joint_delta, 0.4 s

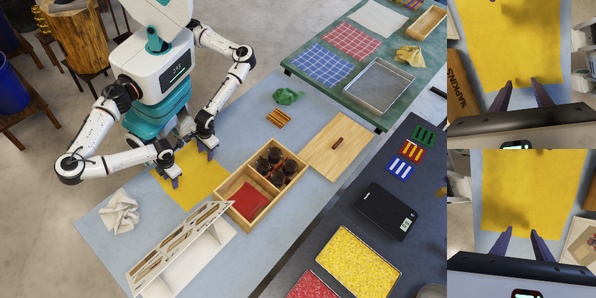R joints 94 78 -110 137 -101 79 -16, 297 -297 53, 0 -1 -100, 97 -24 0, 52. L joints 98 -7 -109 91 98 -70 -9, 346 -101 54, 0 0 -100, -97 25 0, 52. Torso joints 371. Base. Camera 757 -686 1211, -26 48 -84, 85 53 4

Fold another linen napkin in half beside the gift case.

R458484469481441451512500 L468489466484473531502500 B500500500
